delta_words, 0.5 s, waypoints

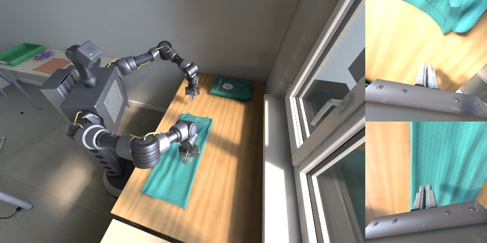R 9 878 476, 0 100 0, -100 0 1, 4. L 49 897 1028, 0 100 0, -100 0 2, 4. Base. Camera 963, -3 75 66, 100 3 0

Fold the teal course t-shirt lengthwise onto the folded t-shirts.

R left 2 up 3 away 1 tipaway 0 open 3 L left 2 up 2 away 2 tipaway 0 open 3 B485500508
